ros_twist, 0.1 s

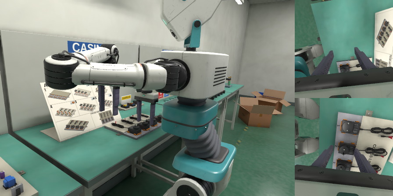R 311 -27 859, 0 0 -100, 100 0 0, 75. L 340 220 970, 0 0 -100, 100 0 0, 75. Base. Camera -264 782 1227, 56 -80 -23, -81 -58 5

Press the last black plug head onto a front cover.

right_twist: {linear: {x: 0.000, y: 0.000, z: 0.004}, angular: {x: 0.00, y: 0.00, z: 0.00}}
right_gripper: {position: 0.079}
left_twist: {linear: {x: 0.000, y: 0.000, z: 0.000}, angular: {x: 0.00, y: 0.00, z: 0.00}}
left_gripper: {position: 0.075}
cmd_vel: {linear: {x: 0.000, y: 0.000}, angular: {z: 0.00}}
